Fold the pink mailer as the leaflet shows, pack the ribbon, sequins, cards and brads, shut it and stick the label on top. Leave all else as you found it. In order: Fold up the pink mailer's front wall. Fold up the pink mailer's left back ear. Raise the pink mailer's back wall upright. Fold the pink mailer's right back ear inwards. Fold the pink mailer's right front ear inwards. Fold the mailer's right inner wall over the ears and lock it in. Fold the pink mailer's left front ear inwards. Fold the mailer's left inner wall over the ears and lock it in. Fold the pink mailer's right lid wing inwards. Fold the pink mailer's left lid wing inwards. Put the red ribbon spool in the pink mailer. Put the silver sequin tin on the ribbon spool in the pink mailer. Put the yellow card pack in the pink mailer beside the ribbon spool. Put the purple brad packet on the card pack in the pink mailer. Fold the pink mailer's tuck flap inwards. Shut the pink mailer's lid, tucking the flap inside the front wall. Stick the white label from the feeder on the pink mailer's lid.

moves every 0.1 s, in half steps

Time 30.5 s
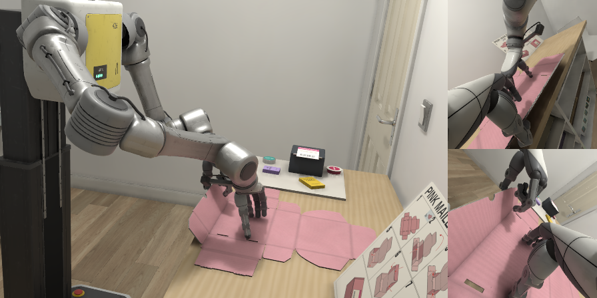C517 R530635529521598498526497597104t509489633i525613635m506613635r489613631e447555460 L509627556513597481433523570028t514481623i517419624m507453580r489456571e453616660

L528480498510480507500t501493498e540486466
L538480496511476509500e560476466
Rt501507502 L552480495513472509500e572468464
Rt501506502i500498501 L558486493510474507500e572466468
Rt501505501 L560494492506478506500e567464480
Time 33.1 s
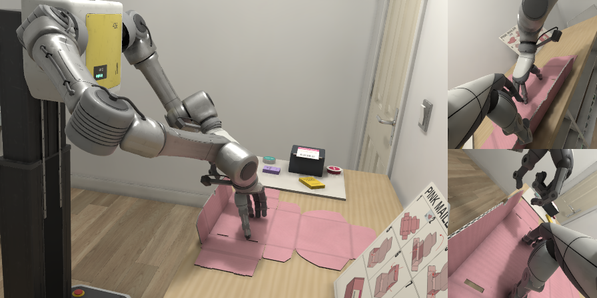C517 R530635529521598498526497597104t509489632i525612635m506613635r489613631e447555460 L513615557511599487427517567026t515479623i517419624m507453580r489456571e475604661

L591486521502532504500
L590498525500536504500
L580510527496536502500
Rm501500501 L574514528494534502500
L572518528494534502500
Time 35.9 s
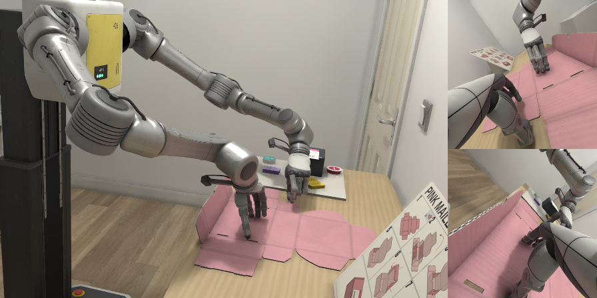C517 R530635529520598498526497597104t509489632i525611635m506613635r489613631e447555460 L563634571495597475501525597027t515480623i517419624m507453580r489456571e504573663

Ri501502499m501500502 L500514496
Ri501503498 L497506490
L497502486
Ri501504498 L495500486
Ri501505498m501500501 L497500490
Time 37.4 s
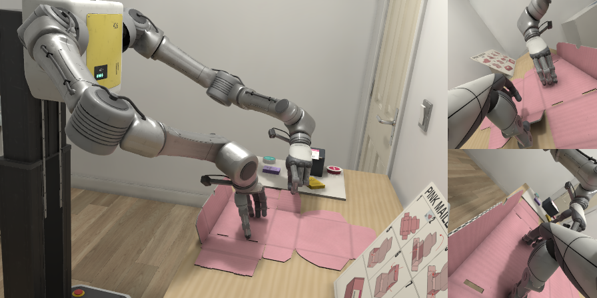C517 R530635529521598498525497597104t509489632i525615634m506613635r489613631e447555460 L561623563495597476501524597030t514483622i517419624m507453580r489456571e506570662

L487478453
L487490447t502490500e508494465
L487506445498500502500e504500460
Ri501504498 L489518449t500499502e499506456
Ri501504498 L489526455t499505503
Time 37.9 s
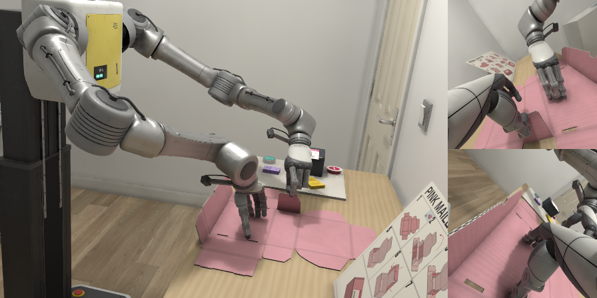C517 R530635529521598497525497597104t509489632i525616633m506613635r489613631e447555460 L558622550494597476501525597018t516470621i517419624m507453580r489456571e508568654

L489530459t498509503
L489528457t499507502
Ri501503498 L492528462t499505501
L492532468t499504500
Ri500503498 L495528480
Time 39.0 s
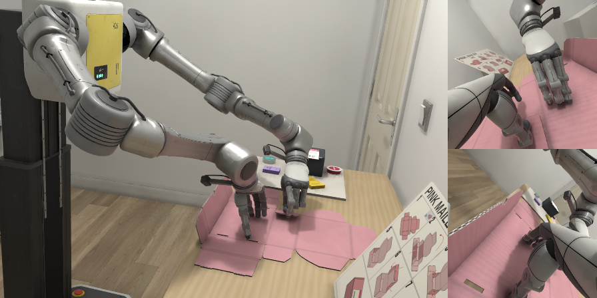C517 R530635529521598498525497597104t509489632i525615634m506613635r489613631e447555460 L555630540494597475501525597028t515481622i517419624m507453580r489456571e506572642

Ri500503498 L505474522
Ri500503498 L508464536
Ri500503498 L511466547
Ri501503498 L511472553
Ri501502498 L513478555e507486544
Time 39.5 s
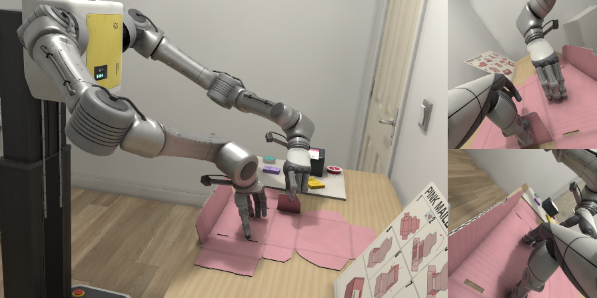C517 R530635529521598498525497597104t509489632i525615634m506613635r489613631e447555460 L557623550495597475501525597028t515480622i517419624m507453580r489456571e507570652

L513490551
L513504549
Ri500503498 L508510536
L503506518
L500502506
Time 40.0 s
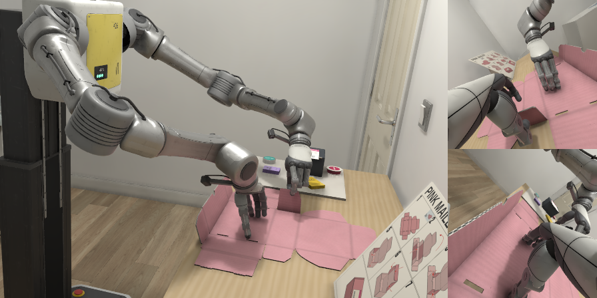C517 R530635529521598498525497597104t509489632i525615634m507613635r489613631e447555460 L559623559494597475501525597028t515480622i517419624m507453580r489456571e507569659

Rm501499501
hold
Lt500500501i500498501m500500501
Lt499505506i501491507m499499512r500501506
Lt496515512i502480512m498485537r499500526
Lt495525510i504475509m499461549r498471553
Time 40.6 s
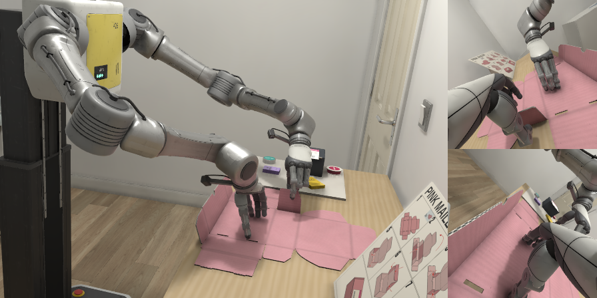C517 R530635529521598498525497597104t509489632i525615634m506613635r489613631e447555460 L560623559494597475501525597051t512491632i518402635m505446609r489458591e507569659

Lt496522504i506481503m501439537r498441551
Rm501499502 Li506491499m501458515r501442528
Lt499506498m501476501r501462505
Lm500490499r501482498
Lm500493500
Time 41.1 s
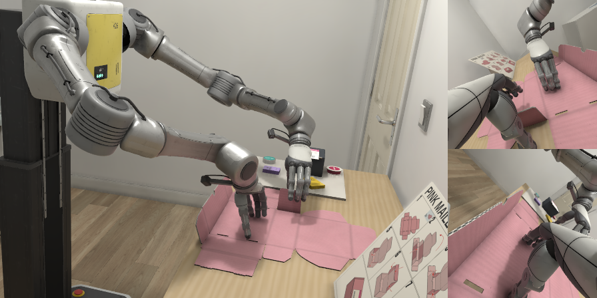C517 R530635529521598498525497597104t509489632i525615634m506613635r489613631e447555460 L559623559494597475501525597104t509510633i524388635m506389635r488389631e507569659

hold
Lt501493501i500503500m500507500r500504500
L502500500502502498500t502490501i500507500m500511500r500508500
L502500500506504498500t502488501i500509500m500512500r500511500
L500500500506504498500t502490500i501508499m500511500r500511500
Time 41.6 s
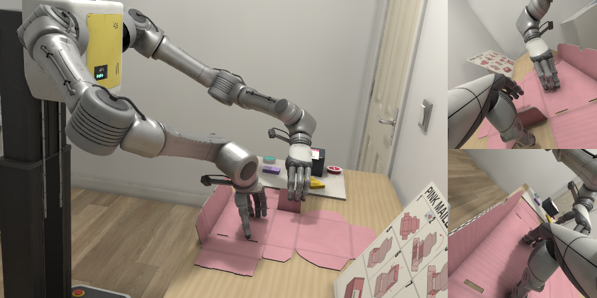C517 R530635529521598498525497597104t509489632i525615634m506613635r489613631e447555460 L560623559495597477503523597083t511498634i524398636m506400635r488398631e508569658

L500502502506504500500t502490500i501507499m500511500r500510500
L500500502506504500500t502490500i500508500m500510500r500510500
L502500500506504498500t502489500i500509500m500510500r500510500
L502500500504504498500t502489500i500510500m500510500r500511500
Ri501504498 L500500502504504498500t502490500i500511500m500511500r500511500
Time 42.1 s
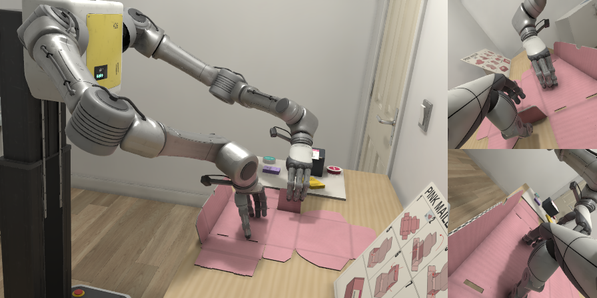C517 R530635529521598498525497597104t509489632i525615634m506613635r489613631e447555460 L560623559496598482507518598051t513482634i525412635m506417635r489415631e509567656

L500500502506504500500t501491500i500511500m500511500r500511500
L500500500506504500500t501491500i500511500m500511500r500510500
L500500500506502498500t501492500i500510500m500510500r500510500
L500500500506502498500t501491500i500510500m500505500r500510500
L500500502504504498500t501493500i500507500m501505500r500505500
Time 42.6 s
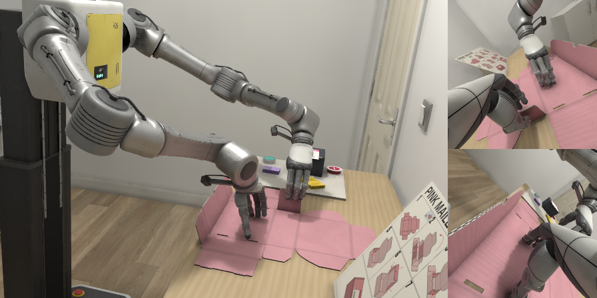C517 R530635529521598498525497597104t509489632i525615634m506613635r489613631e447555460 L560623559497599487510513599021t516468634i525429635m506432635r489432631e510565655

L500500500504504498500t500498500i500505500r500503500
L500502502506504500500t500498500i500504500m500502500
L502500500506504500500t500497499i500502499
Ri500504498 L502500500506504498500t501488497i499506498m500503499
L500500500504504498500t500499500i500501500m500501500
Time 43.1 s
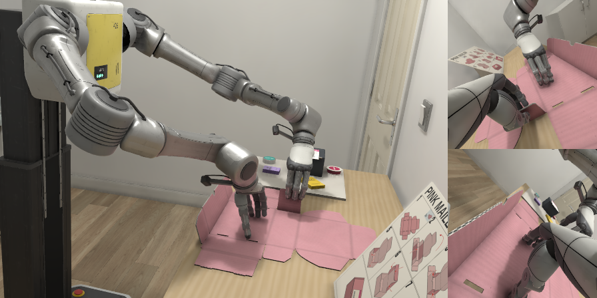C517 R530635529521598498525497597104t509489632i525615634m507613635r489613631e447555460 L560623559498600492514508599008t517460632i524436634m507436635r489433631e510563652

L500500502504504498500t500498500i500502500m500501500
L500500502506504498500t500491497i499505499m500503499
L500500502506504500500t499503501i500499501m500499500
L500500502506504500500
Li501496501
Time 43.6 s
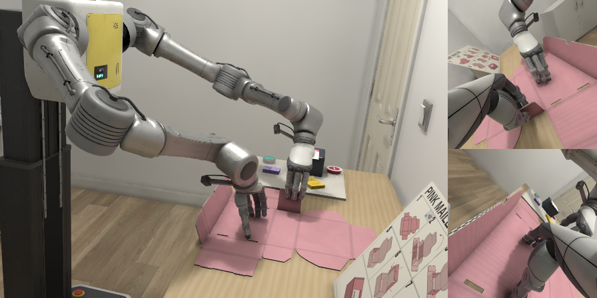C517 R530635529521598498525497597104t509489632i525615634m506613635r489613631e447555460 L560623559499600497517503598011t516463634i525435635m507435635r489433631e511562650

L502500500504502498500
L500502500506504498500
hold
L500500500502502500500
L500500502
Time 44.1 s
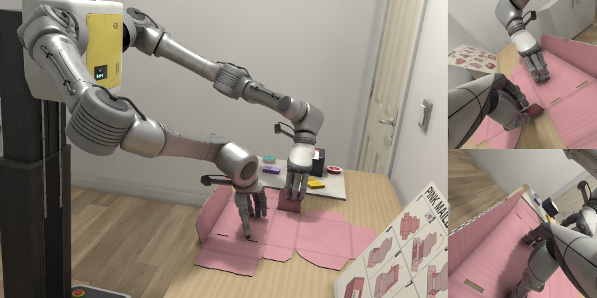C517 R530635529521598498525497597104t509489632i525615634m506613635r489613631e447555460 L560623559500600500519500598013t516464634i525434635m507435635r489433631e512561649

hold
Ri501503498
hold
Lt500499500i500502500m500501500r500501500
Lt501495500i500505500m500504500r500505500
Lm500504500
Lt501496500i500505500m500505500r500505500
Lt501496500i500505500m500505500r500505500
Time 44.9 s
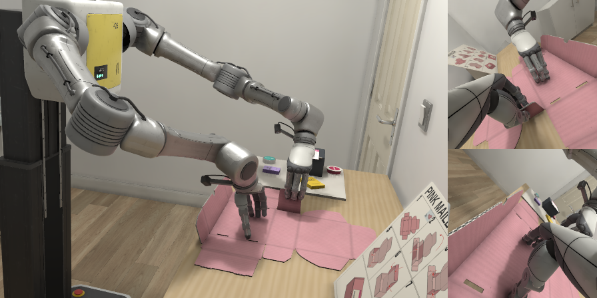C517 R530635529521598498525497597104t509489632i525615634m506613635r489613631e447555460 L560624559500600500519500598004t517460634i525440636m507439635r489439631e512561649

Lt501496500i500505500m500505500r500505500
Ri500503498 Lt500500499i500502500m499500500r500505500
L494498502500500498500t500494498i499503499m500500499r500505500
L484494503500500496500t501488496i498505498m500502499r500502499
L474492506500500494500t501486496i499505498m500503499r500502499
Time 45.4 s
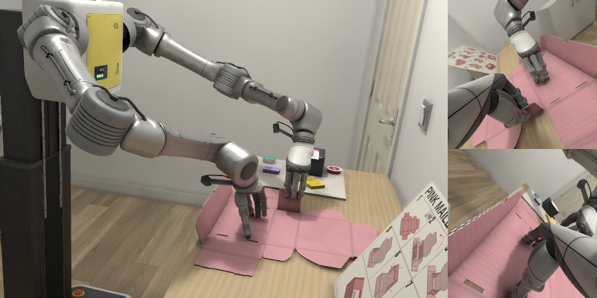C517 R530635529521598498525497597104t509489632i525615634m507613635r489613631e447555460 L559623559502600500519500598000t517459634i525444635m506442635r488444632e512561651

L466492508498500492500t501486495r500503499
Ri500504498 L460496508497500490500t501486495i499505498m500502499r500503499
L457502511497498488500t501486495e491512547
L452508509495496486500t501486495r501504498
L452514509495492484500t501486495
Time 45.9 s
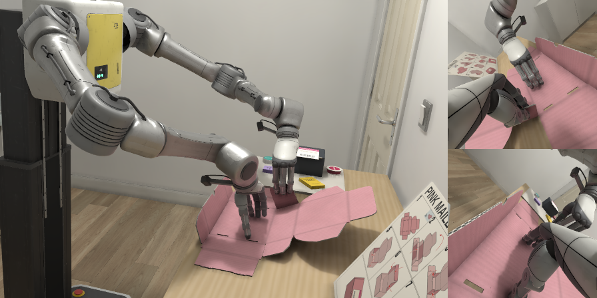C517 R530635529521598498525497597104t509489632i525615634m507613635r489613631e447555460 L551621561513599497518500598000t517458634i524444635m506443635r488442632e510564663

L452522507493488484500t501486495
L454530505491482485500t501486495r500504498
L460536502491474487500t501487495
L468538500489472489500t501487495
L482530499492480494500t501488496r500505498
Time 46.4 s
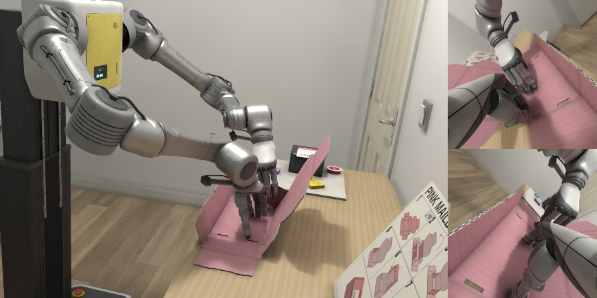C517 R530635529521598498525497597104t509489632i525615634m506613635r489613631e447555460 L541626561528596493502506600000t517457634i524444635m506442635r489441632e500578671

L494518502t500488496
Ri501504498m502499502 Lt500488496m500503498
Lt500488496
L502510504500496502500t501485495i499506497m500504498
L502518500498488506500t501479491i498510495m499506497r500506497
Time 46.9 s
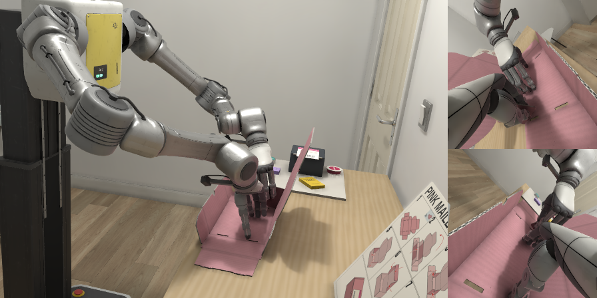C517 R530635529521598498525497597104t509489632i525615634m507613636r489613631e447555460 L540627560529596493497508600000t517457634i524443635m507442634r489441632e497581671

L502526498497478510500t501478491i498511495
Ri501503498 L504536498499478512500t501478491m499507497
L506542502501484510500t501479491r500505498
L508542506500492508500t501480491i498514494
R496524500 L510542507500496506500t500481492
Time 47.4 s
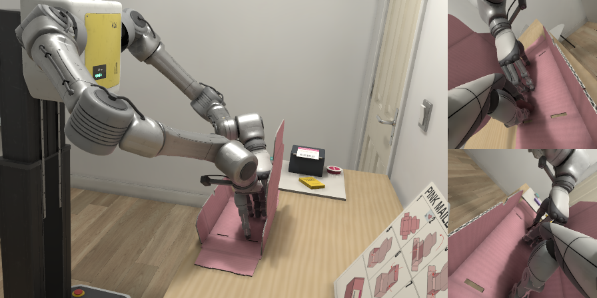C517 R530634529521598498525497597104t509490632i525615634m506613636r489613631e448555461 L539632558523597493485510598000t518455633i526442636m506442634r489443630e494586668

R496512500i500504498m502498501 L511540509502498506500t502479491i497515494m500506498r500502500
R498494500i500504498 Lt502479491
R498464500 Lt502479491
R500436500t500499500i500501499 Lt502479491r499503499
R500448502t499497500i500499500m499501499 Lt502480491
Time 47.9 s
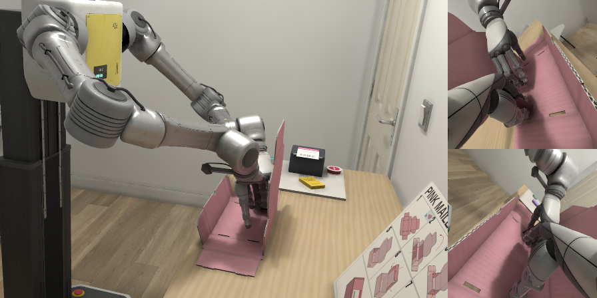C517 R529626528519598496526499597103t509492633i525612635m508611637r489613631e447551459 L540633558522597493485510598000t518455632i527441636m506442635r489442631e494587668

R500480502i500499500 Lt502480491
Rt500498500 Lt502480491
Lt502480491
R502500502 Lt502480491
Lt502480491
R504502502 Lt502480491
Re506494502 Lt502480491
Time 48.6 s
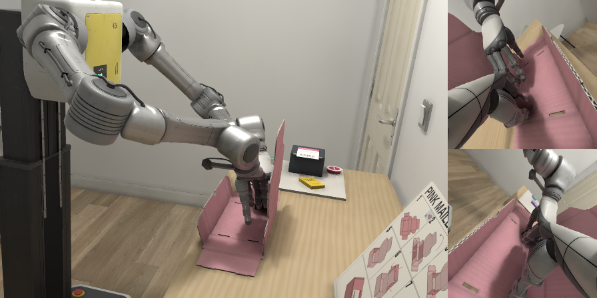C517 R529625528519598496526499597104t509490633i525608636m507613636r489613631e448550458 L540633558522597493485510598000t518455632i527441636m506442635r489442631e494587668

R504502500 Lt502480491
Lt502480492
Lt502480492
Lt502480491
R498492492504506500500t500504501i500501500m499497500r500497500 Lt502480491
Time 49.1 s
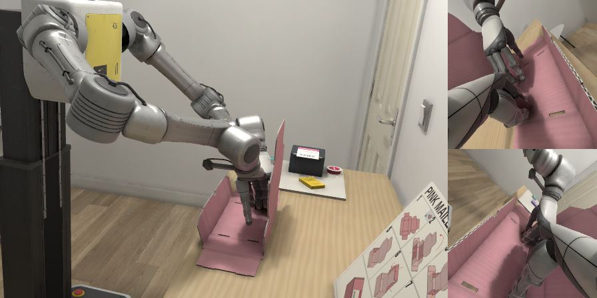C517 R529625528519598496526499597104t509490633i525608636m507613636r489613631e448549458 L540633558523597493485510598000t518455632i527441636m506442635r489442631e494587668

R489476477512516499500t501507501i500498499m499493500r500493500 Lt502480491
R480468465518522499500t501509501i500494499m500490500r500491500 Lt502480491
R478472461520526499500t502509500i500492499m500490500r500490500 Lt502480492
R478480463518528501500t502509500i500491500m500490500r500490500 L506528508t502480492
R478486465518528503500t502509500i500491500m500490500r500490500 Lt502480491
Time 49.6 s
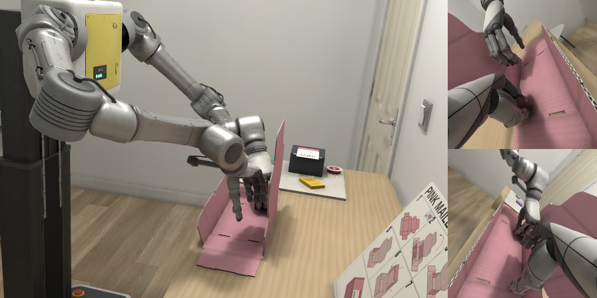C517 R524618519520598507546485587076t511504634i524597636m506597636r489597631e435547451 L540633558523597493485510598000t518455632i526441636m506442635r489443631e494587668

R478490467518526503500t502509500i500490500m500489500r500490500 Lt502479491
R480492467516526503500t502510500i500490500m500489500r500489500 Lt502479491
R478492467516528505500t502509500i500490500m500489500r500489500 Lt502480491
R478494467518528505500t502509500i500490500m500490500r500489500 Lt502480491
R480494467518526503500t502509500i500489500m500490500r500490500 Lt502480491
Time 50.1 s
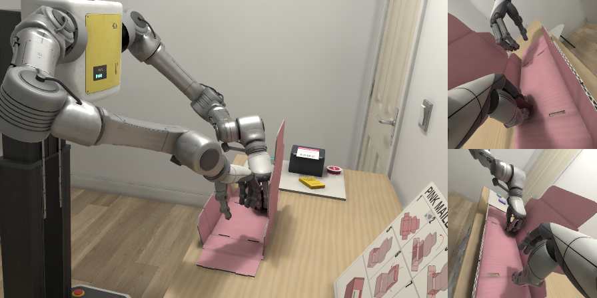C517 R518616512519597517565475572048t513518634i524582636m506581636r489582632e421546445 L540633558523597493485510598000t518455632i526441636m506442635r489443631e494587668

R482494465516526505500t502510500i500494500m500494500r500495500 Lt502480491
R486494467516528505500t501508500i500495500m500495500r500495500 Lt502480492
R492494468516528507500t501503500i500497500 Lt502480492
R498496468517526509500 Lt502480492
R504496468515526509500t500508498i500494499m500497499 Lt502479491
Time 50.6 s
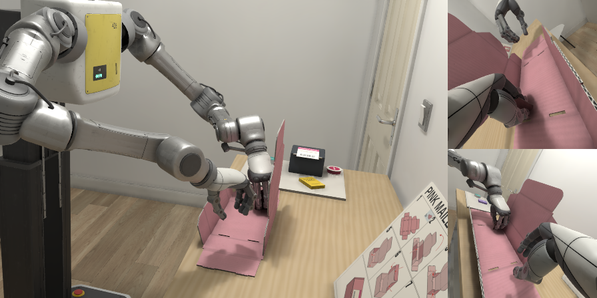C517 R515614502519594528583469547029t515527634i524573636m506573636r489573631e410548443 L540633558523597493485510598000t518455632i526441636m506442634r489443631e494587668

R508498467515526509500t500501500i500499500m500499500 Lt502479491
R510498467517526509500 Lt502479491
R510498467517526511500m500501500 Lt502479491
R510498469515526511500t500499500 Lt502479491
R510498469515526511500 Lt502479491
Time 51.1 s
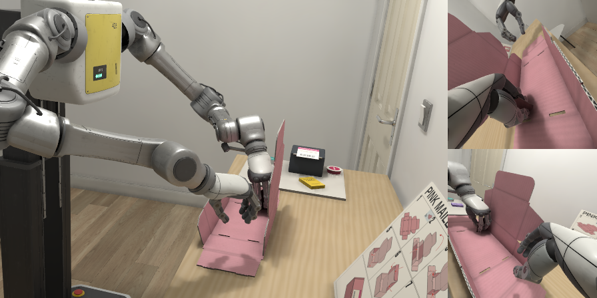C517 R517613494518591537594473522027t515528634i524572636m506572635r489573631e405551443 L540633558523597493485510598000t518455632i526441636m506442635r489443631e494587668

R510498467517526511500 Lt502479491
R510498467517526511500 Lt502479491
R512498467515526511500 Lt502479491
R518500471515526511500 Lt502479491
R527504476515526511500 Lt502479491
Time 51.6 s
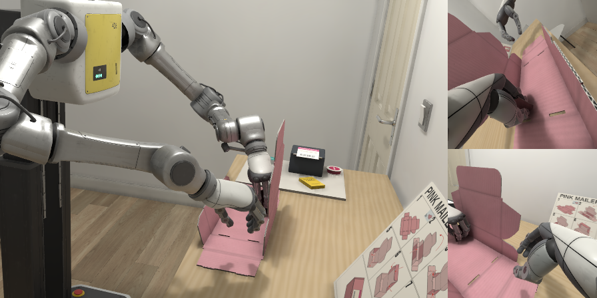C517 R520613485519587546598481496027t515529634i524572636m506573635r489573631e402555444 L540633558523597493485510598000t518455632i526441636m506442635r489443631e494587668

R545512483513526513500 Lt502479491
R566518492513526515500 Lt502479491
R564518498511520511500 Lt502479491
R536510502504510506500 Lt502479491
Lt502479491
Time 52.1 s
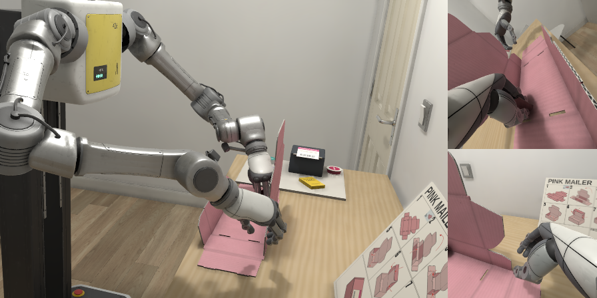C517 R532616484518584551597492479027t515528634i524572636m506573635r489573631e411563449 L540633558522597493485510598000t518455632i526441636m506442635r489443631e494587668

Lt502479491
Lt502479491r500503499
R507512512 Lt502479491
R514532527 Lt502479491
R518546541 Lt502480491
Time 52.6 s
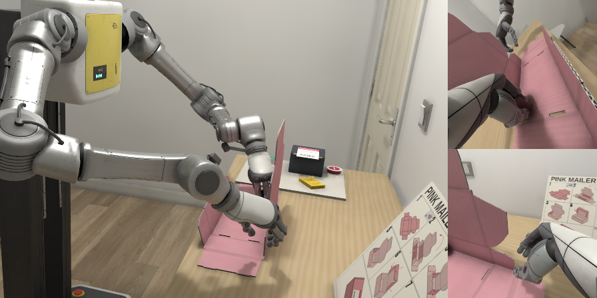C517 R532619486519584550597491479027t515528634i524572636m506573635r489573631e412566450 L540633558522597493485510598000t518455632i526441636m506442635r489443631e494587667

R519550545 Lt502480491
R500540538494500498500 Lt502480491
R469520526486500493500 Lt502480491
R447504523479502491500 Lt502480492
R442500534474504494500 Lt502480492
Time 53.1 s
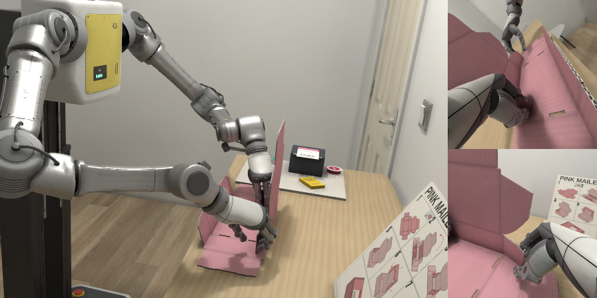C517 R527626494522589541597485479029t515528634i525574636m506573635r489573631e408578456 L540633558522597493485510598000t518455632i526441636m506442635r489443631e494587667

R451500549472504496500 Lt502480492
R464500562470504498500i500498499 Lt502479491
R480500569470506496500 Lt502479491
R494500572469506492500i501497499 Lt502480491
R506502568471502486500e513554557 Lt502479491
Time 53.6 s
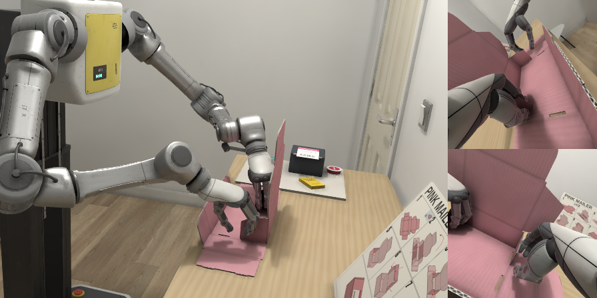C517 R521626508529595514594474479029t515529634i524575635m506573635r489573631e403594468 L540633558522597493485510598000t518455632i526441636m506442635r489443631e494587667

R513502555477496483500 Lt502479491
R516504541479492481500i502496499 Lt502479491
R518504533479492481500 Lt502480491
R520506525481492483500 Lt502480491
R521504521481492487500i500501501 Lt502480491
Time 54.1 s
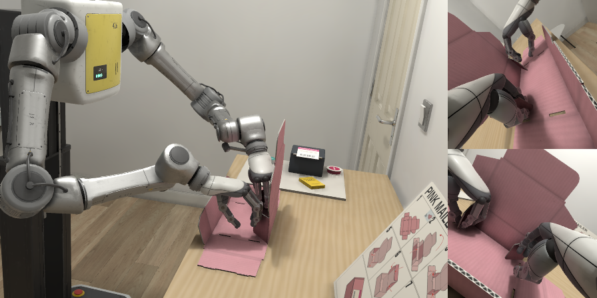C517 R526627516544590498589456490026t515529634i526570634m506573635r489573631e404602478 L540633558522597493485510598000t518455632i526441636m506442635r489443631e494587667

R521504517481494489500i500502501 Lt502480491
R523502515481494491500 Lt502480491
R519502511486496493500i499502500 Lt502480491
R510500505 Lt502480491
Lt502480492
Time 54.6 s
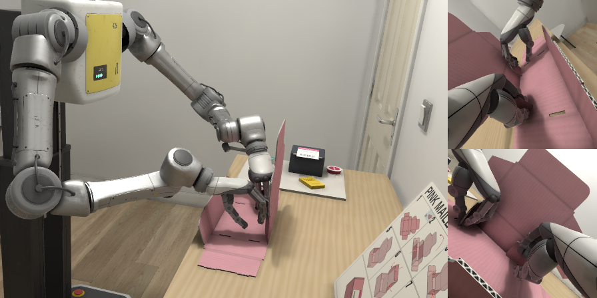C517 R530627518549586489587450499027t515529634i525573635m506571635r489573631e406605483 L540633558522597493485510598000t518455632i526441636m506442635r489443631e494587667

Rm501502500 Lt502480492
Lt502480491
R494488496506500504500t499496500i500504500m501507501r500504500 Lt502479491
R481466487519504511500t499493500i500507500m500512501r500508500 Lt502479491
R469442478525506517500t498490500i500510500m500516500r500510500e497458444 L502524508t502480491
R460428474525504519500t498491500i500510500m499512500r500509500e498442428 L502516508t502480491
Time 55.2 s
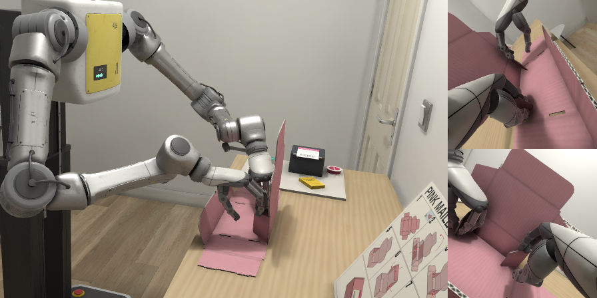C517 R525619516542591500590458490048t514520634i525582635m507586635r489583632e406601477 L540633559522597493485510598000t518455632i527441636m506442635r489443631e494587667

R448436469523498523500i500507500m500504500e487430421 L502508508t502480491
R436462462522494527500i500503500m500498500e469422418 L502500508t502480492
R425480456524492531500 L502496506t502479492
R421488457524490531500 Lt502479491i496514494
R417490459524490529500 Lt502479491r500505498
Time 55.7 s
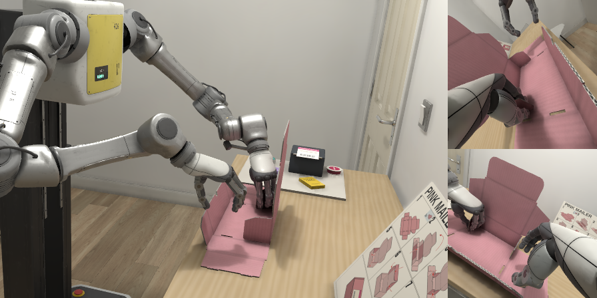C517 R507611506519596521598483490054t513516634i525586635m507586635r489586632e396580456 L541632559520598495484509598000t518455633i526441636m506441635r489442632e495586668

R412494463526490525500 Lt502479491
R402504478525490511500 Lt502479491
R394518500521490491500 Lt502479491
R411522513515494483500 Lt502479491
R453512511507498490500 Lt502479491
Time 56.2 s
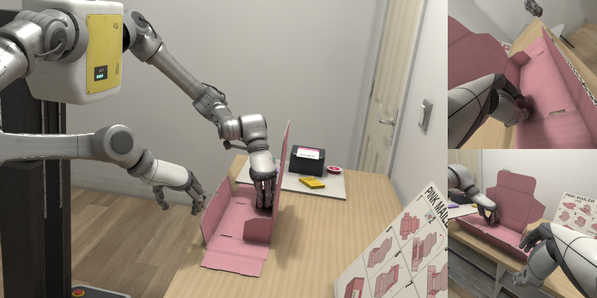C517 R483614504517591539599484495054t513516634i525586635m507586635r489586632e370565451 L540632559520598495484508598000t518455633i526442636m506441635r489441632e495586668

R488504505 Lt502479491m500507496
Lt502479491r500506497
Lt502479491
Lt502479491
Lt502479491r500505498
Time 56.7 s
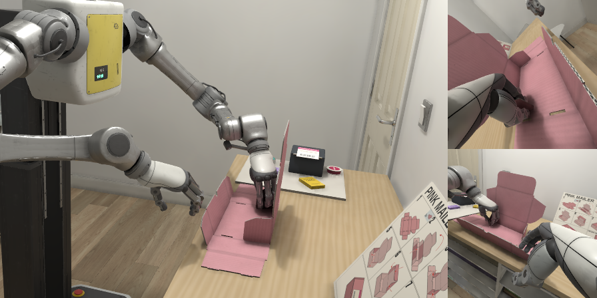C517 R483614504517590539599484495054t513516634i525586635m507586635r489586632e368565451 L541632559520598495484508598000t518455633i526441636m506441635r489442632e495585668

R494498502 Lt502479491
Lt502479491
Lt502479491
Lt502479491
Lt502479491
R498500504 Lt502479491
R504528500499498490500 L498512502t502479491
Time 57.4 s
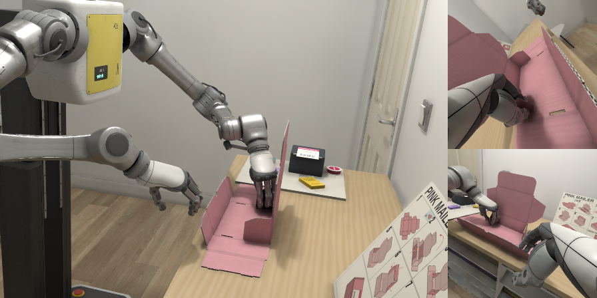C517 R483614504518590539598483495054t513516634i525586635m507586635r489586632e368565451 L541632559520598495484508598000t518455633i526441636m506441635r489442632e495585668

R512570495497496476500 L498528502t502479490
R512580493494498474500 L500532504t502479491
R512562493495500480500 Lt502479491
R527534488493502490500 Lt502479491r500503499
R549514483490502499500 Lt502479491
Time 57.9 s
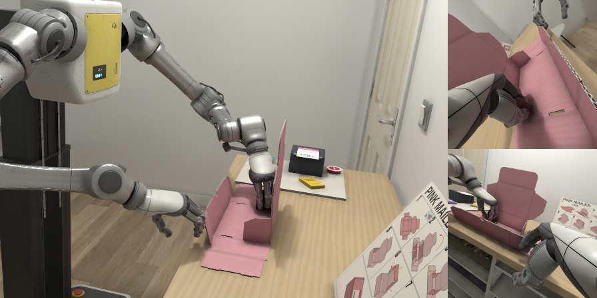C517 R488629501531588535595467497054t513516634i525586635m507586635r489586632e364580461 L541633559522597494484510598000t518455633i526442636m506442634r489443631e494586667

R564498490487506511500 Lt502479491
R566488504487510521500 Lt502479491
R555486519487512525500 Lt502479491m500506498
R541488524487510521500 Lt502479491
R530490526489508517500 Lt502479491
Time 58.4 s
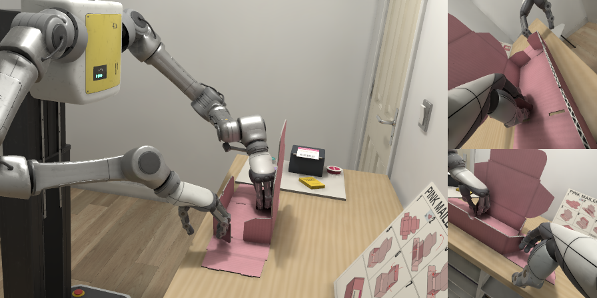C517 R501627503518595523598483492053t513516634i525585635m507586635r489586632e384585460 L541633559522597494484510598000t518455633i526442636m507442634r489443631e494586667

R528492526489508517500 Lt502479491
R528492536489510521500 Lt502479491
R529490548487514525500 Lt502479491
R522490559485514523500e594522528 Lt502479491
R510494564483510513500e578524535 Lt502479491
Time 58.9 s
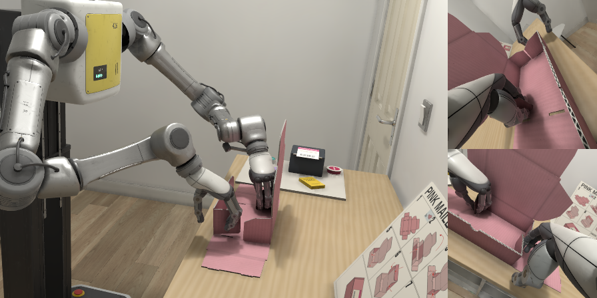C517 R506625514503599512598499482054t513516634i524585635m507586635r489586632e404590465 L541633559522597494484510598000t518455633i526442636m507442635r489443631e494586667

R503496548486506505500i501502501 Lt502479491
Lt502479491
R500500506498500502500 Lt502479491i496515494
Lt502479491
Ri500499500 Lt502479491
